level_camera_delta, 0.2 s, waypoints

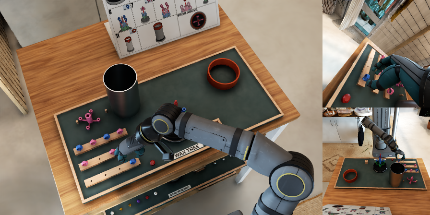R -92 902 321, 0 100 0, -98 0 -18, 27, tips 13 20 105, 20 59 105, 5 59 105. Base. Camera 968, 0 88 47, 100 1 0

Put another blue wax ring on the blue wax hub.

R501515501500500501499t500500500i500500500m500500500 B500500500
